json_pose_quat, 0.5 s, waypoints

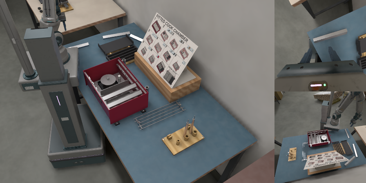R 364 -4 191, 0 -1 -100, 9 -100 1, 56. Base. Camera -1284 -350 1252, 67 -9 -74, -13 -99 0
{"arm": {"position": [0.364, -0.004, 0.191], "rotation": [0.006, 0.999, 0.044, 0.001], "gripper": 0.056}, "base": [0.000, 0.000, 0.000]}

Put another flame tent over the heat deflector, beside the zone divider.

{"arm": {"position": [0.376, -0.204, 0.169], "rotation": [0.004, 0.988, 0.153, 0.003]}, "base": [0.000, 0.000, -0.001]}
